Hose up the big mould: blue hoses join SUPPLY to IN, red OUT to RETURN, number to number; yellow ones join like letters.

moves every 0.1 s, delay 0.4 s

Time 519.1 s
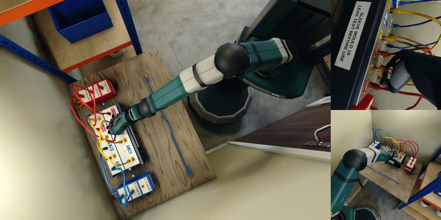C584 R432729263424559528463497407000t517535606i518557608m506545563e543640301

hold
R499499502498502501500
R498500505496503501500
R498500504
R499500502498501500500
hold
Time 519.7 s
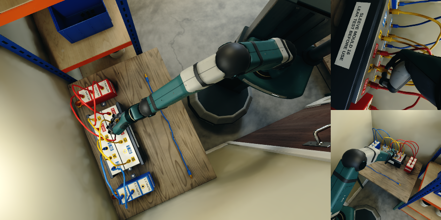C584 R433728263424559528463497407001t518535606i519556608m506545563e544639302

hold
hold
hold
R499502500
R499504500501500500500
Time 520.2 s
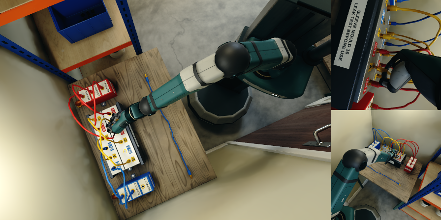C584 R432728264424559528461493408001t518535606i519556608m506545563e544639302

R497504500
R496503499
R495503499
R494503498
R495502499
R496502499
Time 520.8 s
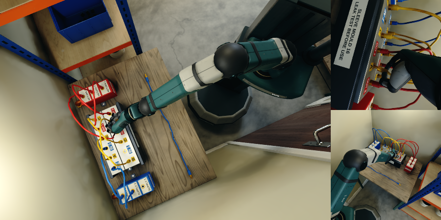C584 R431729264424559528461493408001t518535606i519556608m506545563e543640302

R499503499500500500500
R502503500
R504504500
R506505500500500500500
R507506499
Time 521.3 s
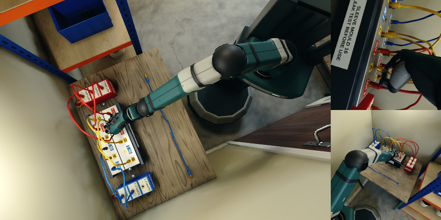C584 R430729263424559528461494408001t517535606i519556608m506545563e542641302

R507507499
R506506500
R505506500t505527481i506474480
hold
hold
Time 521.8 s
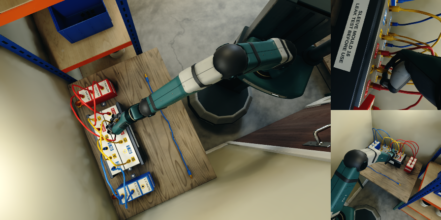C584 R432730263424559527462493408001t516535606i518557608m506545563e543640301

R503504499t505524483i506476481m500500501
R503503500t504514493i503487491m500499505
Rt502501498i500502497m500499509
R503502500t502495501i499507499m500499507
R502499499502499500500t501494501i499508499
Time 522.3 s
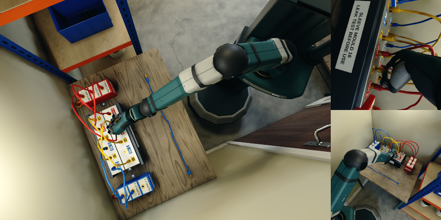C584 R432730263424559527461492408000t516535607i518557609m506545563e543640301

R500494499503499500500t501493502i499507501m500500502
R499490499503498500500t500497499i499505500m500500502
R500489499503499500500t500500499m500500502
R500493499i500502500m500500503
R500497500
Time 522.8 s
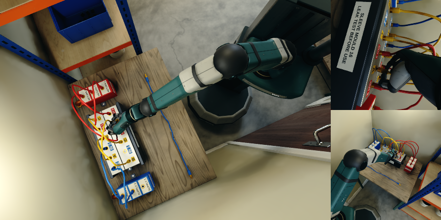C584 R433730263425560527461493408006t517531607i518562607m506543571e543640301

Rt500501500i500500501
hold
Rt500504500i500496500
Ri500495500
R501499499i501495500
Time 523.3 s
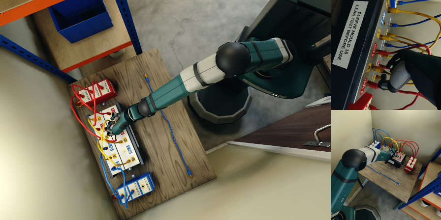C584 R432727263424559528463497407011t517529607i517567607m506543574e544638302

Rt500502500i501495500
Ri501495500
Rt500496500i500495500
Ri500495500
Ri500495500
Ri501495500
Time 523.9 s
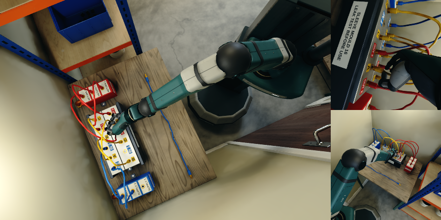C584 R432727263424559528463497407004t517533607i518561608m506543574e544638302

Ri501495499
Ri501495499
Rt501508497i501493496m500500499
Rt502519491i503485489m500500497
Rt504529483i506478479
